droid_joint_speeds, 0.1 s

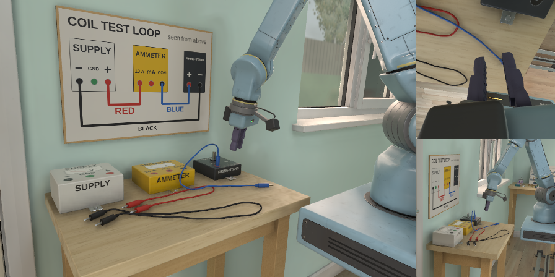R joints -46 20 -15 133 4 21 -5, 394 204 109, 17 6 -98, 39 -92 1, 20. Torso joints 506. Camera -141 685 264, 79 -58 -19, -59 -81 4

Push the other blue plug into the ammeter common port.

[0.15, 0.27, 0.17, -0.48, -0.66, 1.47, -0.91, 0.73, -0.019]
